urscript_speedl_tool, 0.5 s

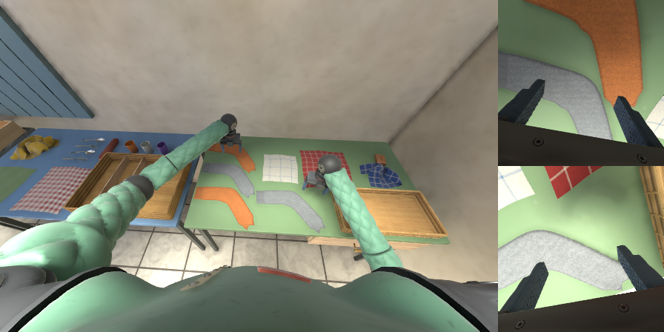R 331 747 420, 1 100 0, 96 -1 -28, 91. L -106 744 692, 0 100 0, 100 0 -1, 91. Base. Head 0 52. Camera 1667, 0 79 61, 100 0 0

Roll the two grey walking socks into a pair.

speedl(in_tool([-0.014, -0.158, 0.008, 0.01, 0.00, 0.33]), a=5) # right
rq_move(65) # right
speedl(in_tool([-0.020, -0.070, 0.009, -0.01, 0.00, 0.02]), a=5) # left
rq_move(65) # left
set_base([0.000, 0.000, 0.000])
set_head([0.00, 0.00])
